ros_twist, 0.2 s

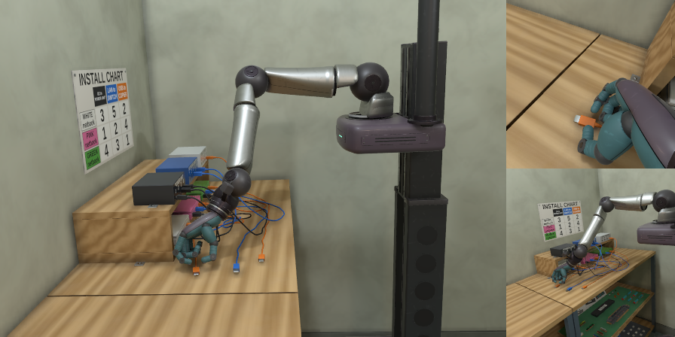R 548 381 16, -7 48 -87, 99 14 0, 11, tips 17 28 107, 18 66 108, 6 44 74, -10 40 66, -21 39 59. Base. Camera 341 1432 496, 5 -97 -22, -100 -4 -5

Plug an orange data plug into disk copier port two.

twist: {linear: {x: 0.008, y: -0.001, z: -0.020}, angular: {x: 0.00, y: 0.00, z: 0.18}}
gripper: {position: 0.012}
thumb: {thumb_x: 0.000, thumb_y: 0.000, thumb_z: 0.000}
index: {index_x: 0.000, index_y: 0.000, index_z: 0.000}
middle: {middle_x: 0.000, middle_y: 0.000, middle_z: 0.000}
ring: {ring_x: 0.000, ring_y: 0.000, ring_z: 0.000}
little: {little_x: 0.000, little_y: 0.000, little_z: 0.000}
cmd_vel: {linear: {x: 0.000, y: 0.000}, angular: {z: 0.00}}
